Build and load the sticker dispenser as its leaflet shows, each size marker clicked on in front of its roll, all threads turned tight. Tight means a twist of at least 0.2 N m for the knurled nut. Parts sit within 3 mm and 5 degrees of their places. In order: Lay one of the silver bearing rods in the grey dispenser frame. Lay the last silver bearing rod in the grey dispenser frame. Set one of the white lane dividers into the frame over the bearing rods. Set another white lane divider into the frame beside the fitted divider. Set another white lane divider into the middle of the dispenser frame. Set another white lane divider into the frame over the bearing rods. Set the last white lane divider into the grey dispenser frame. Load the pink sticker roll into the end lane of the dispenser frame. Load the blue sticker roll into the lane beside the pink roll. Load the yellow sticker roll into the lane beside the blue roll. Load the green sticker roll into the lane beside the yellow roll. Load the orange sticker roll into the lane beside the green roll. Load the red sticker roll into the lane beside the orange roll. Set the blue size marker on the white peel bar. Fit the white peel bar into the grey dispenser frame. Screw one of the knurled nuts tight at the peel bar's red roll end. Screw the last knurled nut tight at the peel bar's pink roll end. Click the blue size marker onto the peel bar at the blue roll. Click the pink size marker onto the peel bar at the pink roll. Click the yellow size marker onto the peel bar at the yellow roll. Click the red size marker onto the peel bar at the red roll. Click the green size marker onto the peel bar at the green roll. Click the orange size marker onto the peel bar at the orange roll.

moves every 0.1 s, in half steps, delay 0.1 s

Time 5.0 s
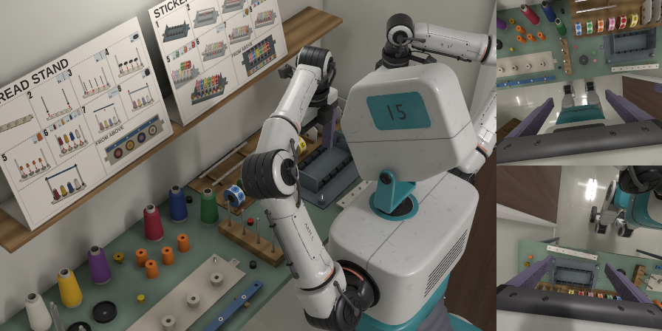C541 R582777608500600500435500424128e654728594 L527762552500600500565500576128e502709483

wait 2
R504502504500502502500
R509506507498506504500
R513510511494510504500
R517514515494514506500
R519520519493516509500
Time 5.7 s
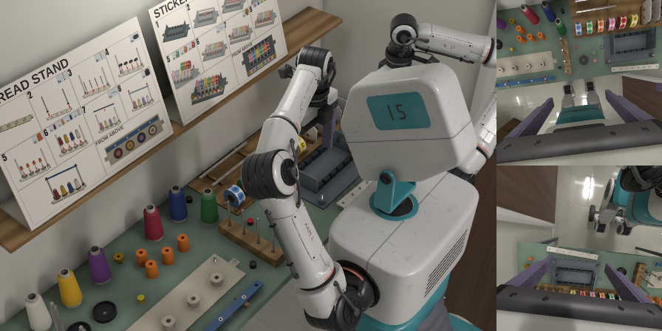C541 R584779610497600498432497426128e656731595 L527762552500600500565500576128e502709482

R519528519491516511500e533552512
R515536519489518511500
R511542515487516511500
R503548512485514511500e516582531
R492554507485512509500e507586536
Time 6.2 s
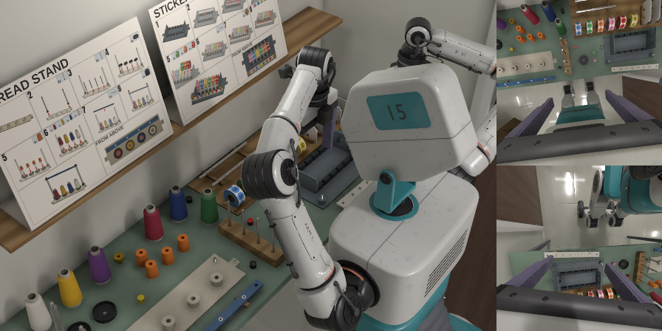C541 R588788615485598488422481440128e665752601 L527762552500600500565500576128e502709482

R480556502485508507500e495584538
R467556494484504505500e481582544
R457554487486500503500e466580551
R446550480490496501500
R438544475494492498500e436562555
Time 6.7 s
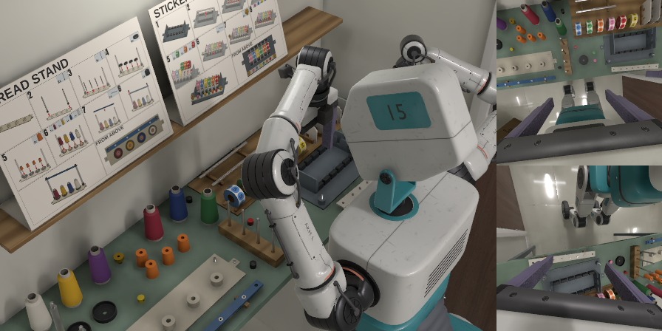C541 R581802614478595476421469448128e661770610 L527762552500600500565500576128e502709482

R434538471498488496500e426550552 Le500500500
R433530469502486494500e417530548
R435522467508484493500e415514543
R441518468511484491500e416498534
R448512472515486491500e418488528
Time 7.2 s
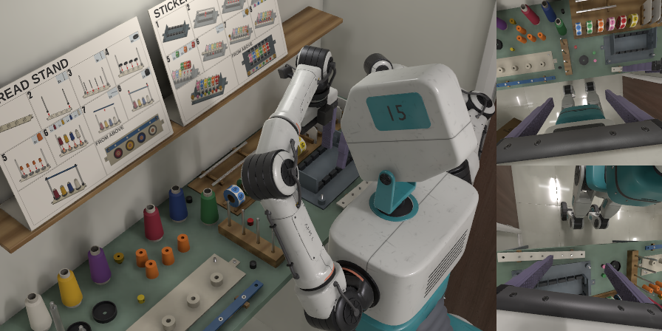C541 R564812606486595474426472439128e640781624 L527762552500600500564500576128e502710483

R454510473517486493500e425482522
R460506479517488493500e431480517
R467502484520490494500e440474509
R473500488518492495500e450472506
R479500492516494495500e458474503
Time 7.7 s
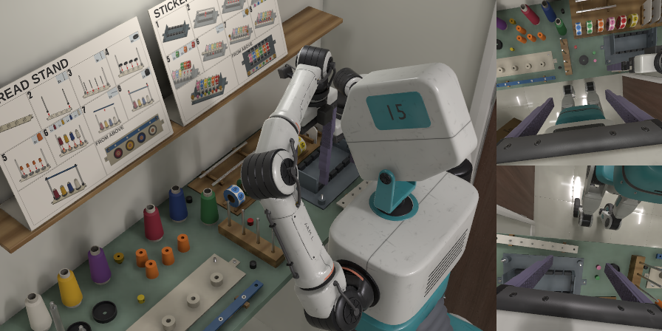C541 R552814600497599489432490427128e620776629 L527762552500600500565500576128e502709483

R484500495514496497500e466480501
R490500497510496499500e482482499
R496500498e490490499
R498500500502500500500
hold
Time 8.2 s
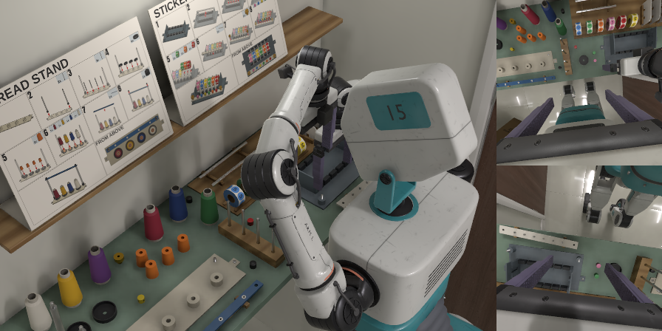C541 R548814598500600500435500424128e612771630 L527762552500600500564500576128e502709483

hold
hold
R486500505500512504460e502492500
R473502512500526506460e500480498
R465504517503532508460
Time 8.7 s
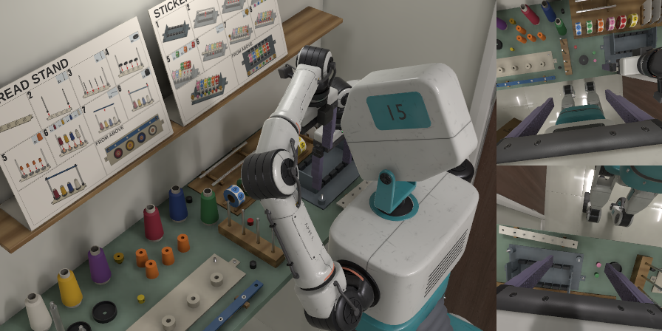C541 R546814599498600501430499428128e612768629 L527762552500600500565500576128e502709483

R461504517503536510500
R461504517503538510500
R461504517503536510460
R461504519505536510460
R461504519505538510460
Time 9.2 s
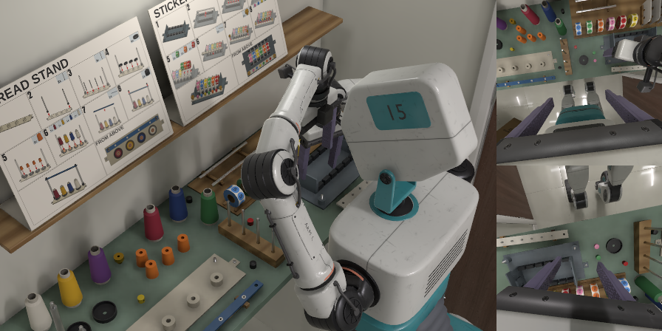C541 R536815603492600504412495452088e608768629 L527762552500600500564500576128e502709483

R461502519503538510460
R463502519503536510460
R463504519503534512460
R463504517501534512474
R463504517501534512500
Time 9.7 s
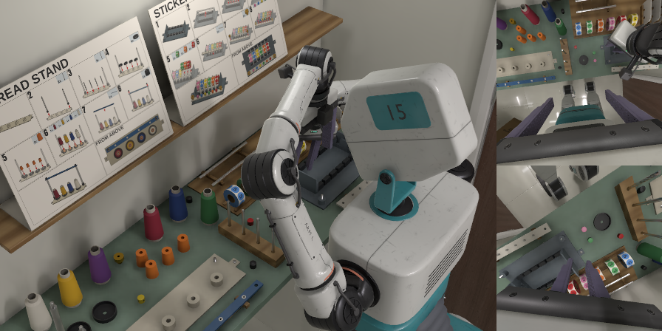C541 R526816609485598511402487485021e603768629 L527762552500600500565500576128e502709483

R463504517499532512500
R465502515499532512500
R467502517499532512500
R465502517499532514500
R465504517497532514500e492498499
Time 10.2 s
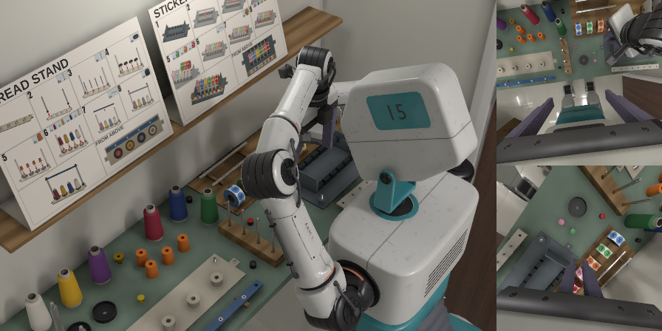C541 R516817613479596516404476517016e599769629 L527762552500600500565500576128e502709483

R467504517497530512500
R467502517499530512500
R465502515499532512500
R463502517499532514500
R458508525499530514500
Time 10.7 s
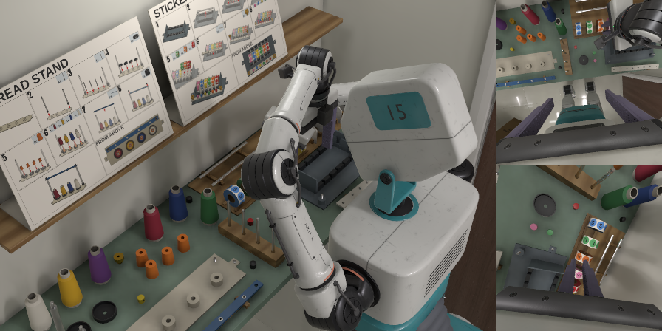C541 R507818618473594521417467545016e594769628 L527762552500600500564500576128e502709483

R448518534497526512500
R435532547498516506500
R428542560
R436550555
R449554546
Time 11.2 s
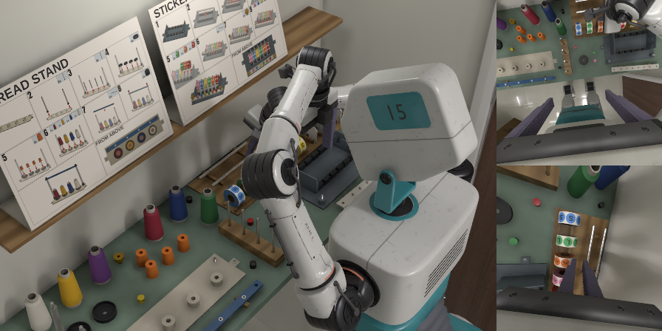C541 R491824628471592525430462560016e584773625 L527762552500600500564500576128e502709483

R466546529
R481532515
R494516506
R498504502
hold
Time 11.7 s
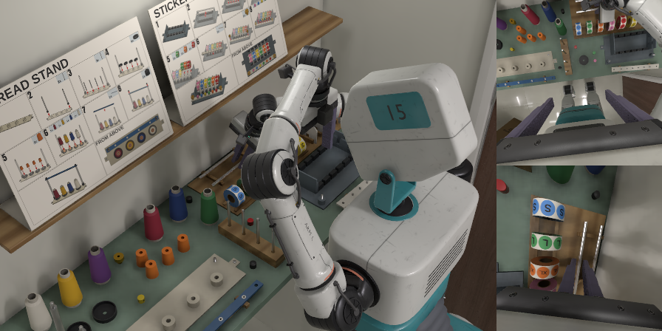C541 R483834636471592525430461560016e578778623 L527762552500600500565500576128e502709483

hold
hold
R496516506
R493530513
R491534511
R491526509
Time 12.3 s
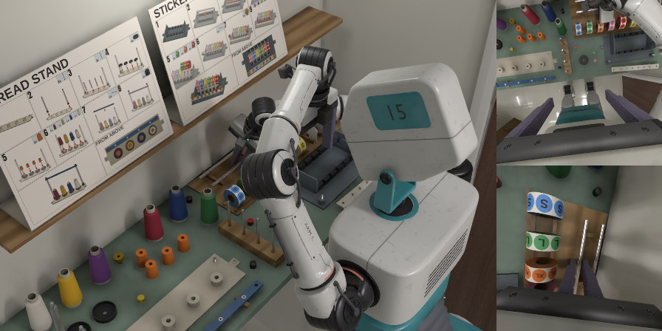C541 R482839637471592525430461560016e577780622 L527762552500600500564500576128e502709483

R494514504
R498506502
hold
hold
R500500500500500500484
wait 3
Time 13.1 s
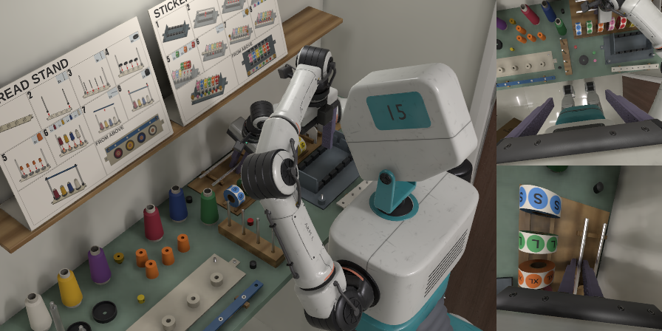C541 R481842638470592525430461559016e576781622 L527762552500600500564500576128e502709483

hold
hold
R504494500
R518468499498500498500
R536440497496500496500
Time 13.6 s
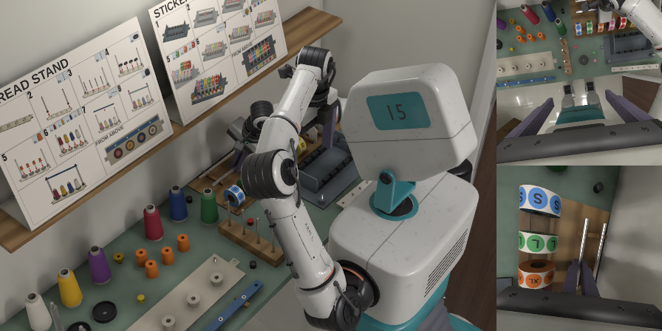C541 R481841638470592525430461560009e577781622 L527762552500600500564500576128e502709483

R558430500494500494500
R578434500493500490500
R592444499491500489500
R600456498491500489500
R606472498491500489500
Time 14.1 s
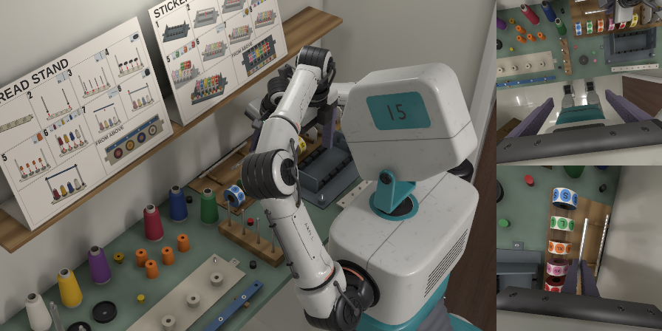C541 R498825638476595520428468561009e589773627 L527762552500600500565500576128e502709483

R610484498489500489500
R612496497489502489500
R612500499491502489500
R614502499491500489500
R610506498491500489500
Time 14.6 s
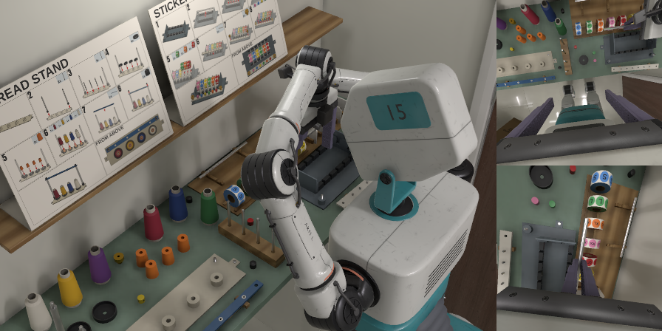C541 R528820638484598513426480564009e612773630 L527762552500600500564500576128e502709482

R594518499491500489500
R572528499493500490500
R540522499
R514510501
R502502500
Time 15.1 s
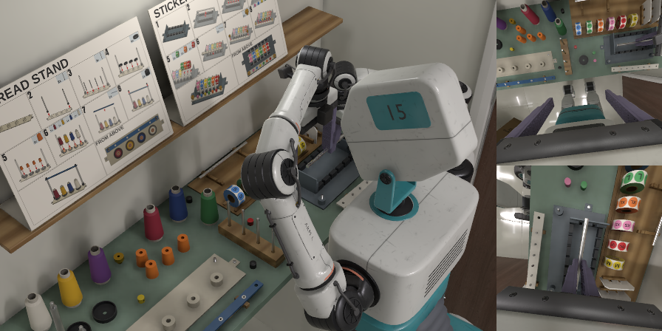C541 R550825637492599507424489565009e629775628 L527762552500600500564500576128e502709482

hold
hold
R502504500
R504510500
R504516500
R502518500
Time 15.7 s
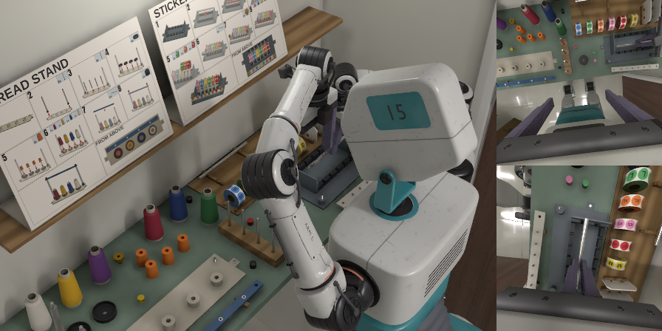C541 R551826637492599507424489565009e629775628 L527762552500600500565500576128e502709483

hold
R500504500
hold
hold
hold
R498522500498500500500e500498498
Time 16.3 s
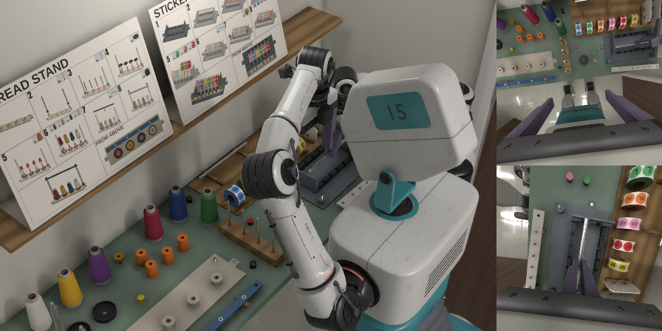C541 R551829637492599507424489565009e630776627 L527762552500600500565500576128e502709483

R496544500
R498546500
R500538500
R500530500
R500524500
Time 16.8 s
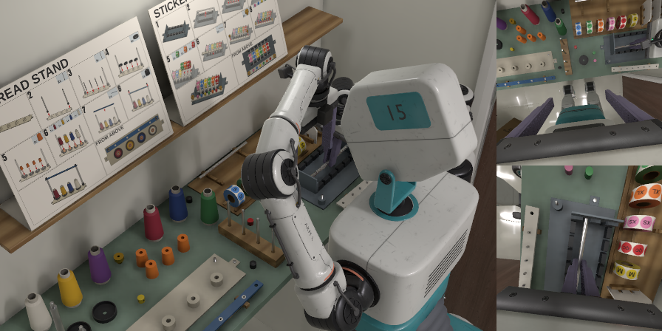C541 R550838637492599506424490565009e630777627 L527762552500600500564500576128e502709483

R500512500
hold
hold
R500502498500500500510
R500502500500500500507
R500502500
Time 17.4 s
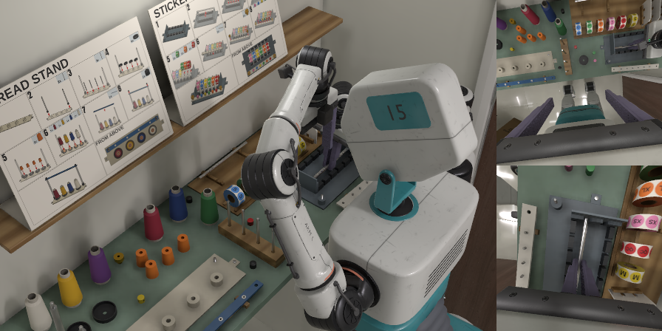C541 R550841637492599507424490565010e631778627 L527762552500600500565500576128e502709483

hold
R502482498
R504450496
R486430497502500502500
R454432501506500506500
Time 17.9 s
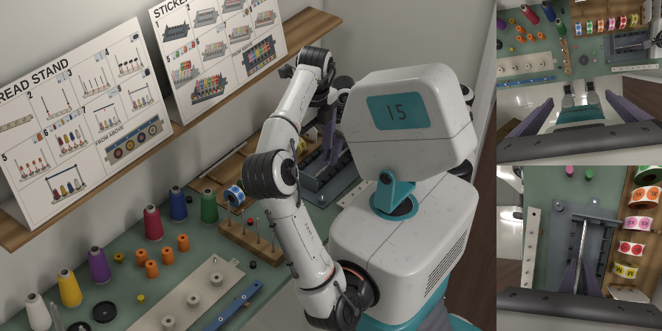C541 R550834637492599507424489565016e631777627 L527762552500600500565500576128e502709483

R422448504509500509500
R400466506511500513500
R392480506513500515500e428490507
R390488508513500515500e428490503
R390494508513500515500
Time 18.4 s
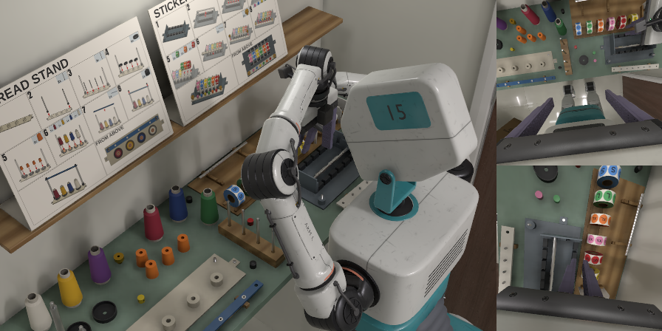C541 R527823638482597516426476563016e615774630 L527762552500600500565500576128e502709483

R388498508513500517500
R388504508513500517500
R390510508513500515500
R392518508513500515500
R392524508513500517500
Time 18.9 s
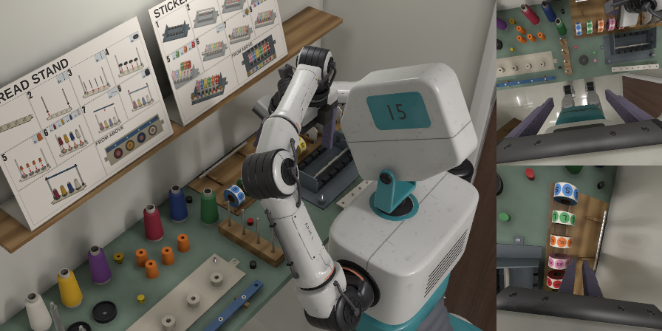C541 R493824640468590528431457559016e589774627 L527762552500600500564500576128e502709483

R403532511513500515500
R421542514511500511500
R445544516507500508500
R469534514
R487522511
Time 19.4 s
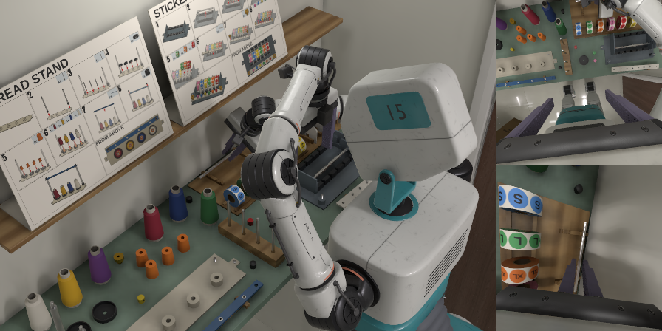C541 R475833643461585534435448556016e577779622 L527762552500600500565500576128e502709483

R496510504
R500504500
hold
hold
hold
R495514508
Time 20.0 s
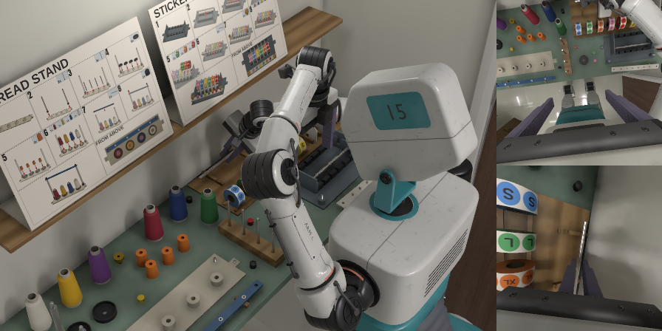C541 R474835644460585534435447555016e576780622 L527762552500600500565500576128e502709483

R491528515
R489532513
R489524511500498502500
R494514506
R498504502
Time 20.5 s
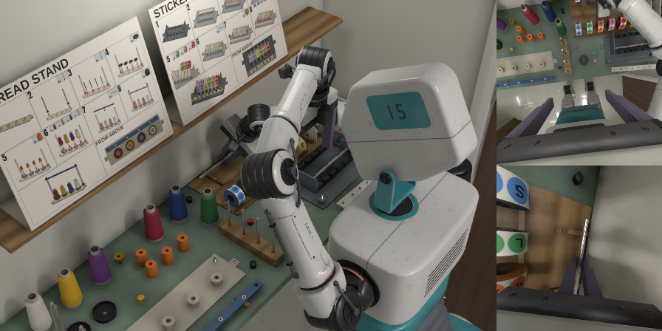C541 R472841646460585534435447555016e574783621 L527762552500600500564500576128e502709482

hold
hold
R498504502500502500484
hold
hold
R500502500
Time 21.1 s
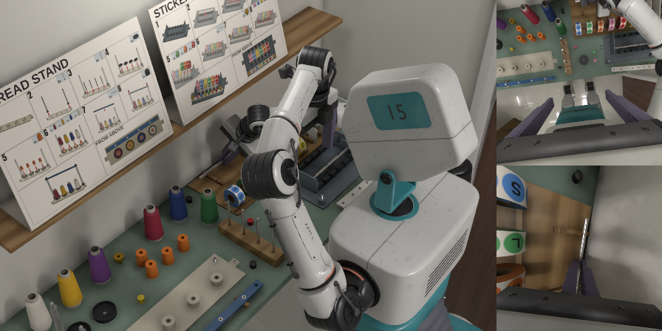C541 R472841647460585534436447555008e574783620 L527762552500600500564500576128e502709482

hold
hold
R508490497
R524466494
R546448493
R565450489
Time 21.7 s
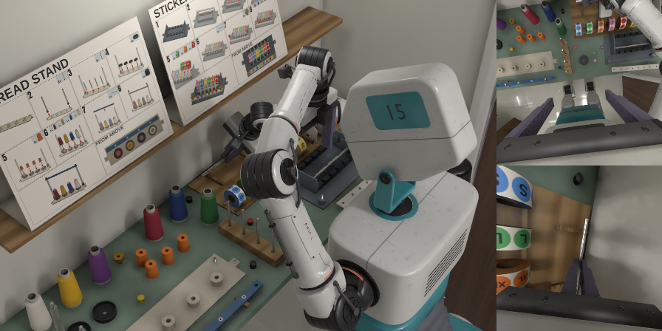C541 R475837646460585534436447555008e576782622 L527762552500600500564500576128e502709482

R577460486
R583462484
R583460484
R583460486
R587468489498500496500
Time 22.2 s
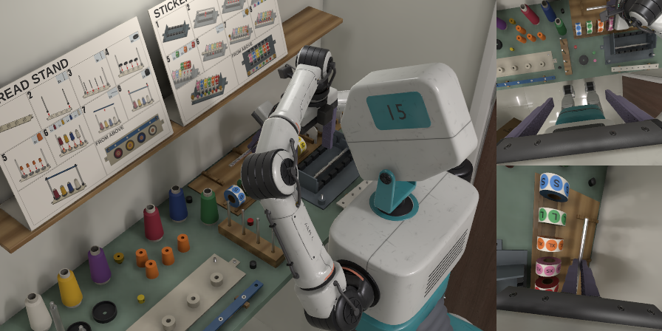C541 R497825642459585534436447555008e596777629 L527762552500600500564500576128e502709483

R596478497496500494500e585486506
R602488502493500492500e586486499
R605494506491500491500
R605498508491500489500
R605498510491500489500
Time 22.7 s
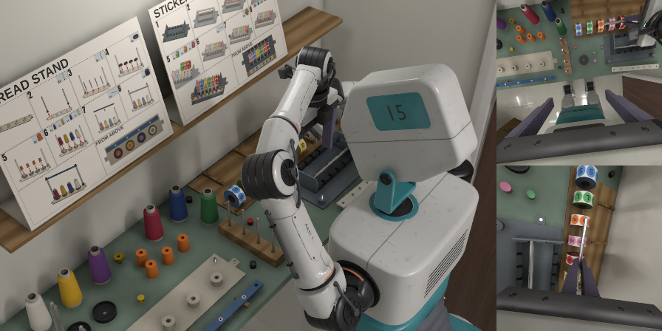C541 R523821642464588530433453557008e619774629 L527762552500600500564500576128e502709483

R593508509491500491500
R575524506493500492500
R548534502496500494500
R522532500
R504522502
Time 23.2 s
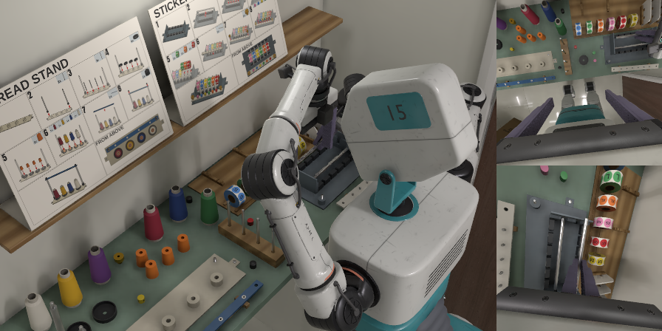C541 R543827643470592525430461560008e638776625 L527762552500600500564500576128e502709483

hold
hold
R500500500
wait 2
R500522500
R500544500502502498500
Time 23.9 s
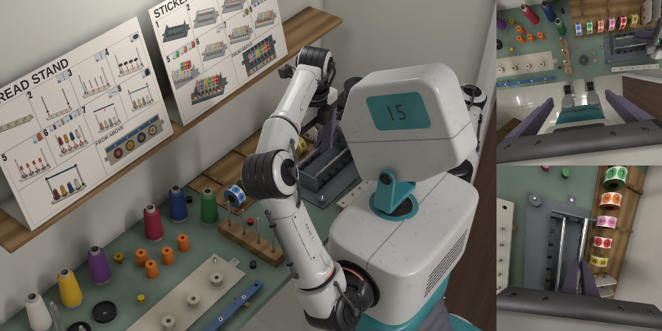C541 R543828644470592525430461560008e638776625 L527762552500600500564500576128e502709483

R500548500
R500538498
R500530498
R502522500
R502512500
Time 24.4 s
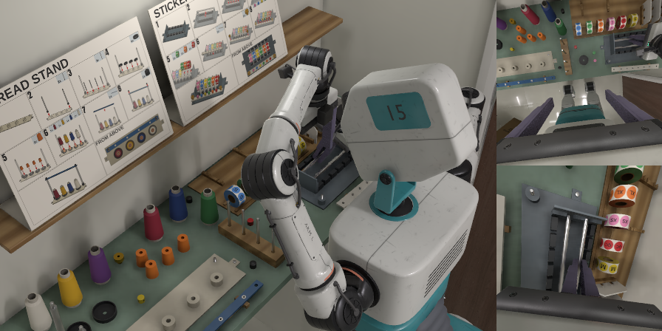C541 R543839644471592526430461560008e638779625 L527762552500600500565500576128e502709483

hold
R500502500500500500500
hold
hold
R500502500500500500510
